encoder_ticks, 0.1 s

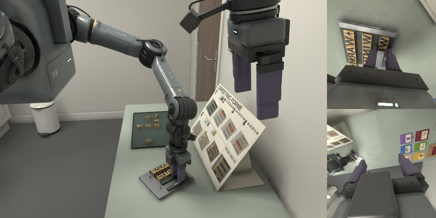R joints -26 141 33 97 -70 37 135, 512 -358 532, 15 -1 -99, -1 -100 1, 94. L joints 70 6 -111 75 -63 -13 11, 431 14 38, 0 0 -100, 53 -85 0, 28. Torso joints 700. Base. Camera 348 -714 697, 4 89 -45, 100 -6 -2
1752,3657,2420,3157,1253,2472,3578,94,2847,2118,785,2897,1334,1897,2176,28,700,0,0,2048

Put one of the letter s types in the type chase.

1751,3657,2420,3157,1254,2472,3579,94,2867,2140,792,2942,1317,1897,2174,34,700,0,0,2048
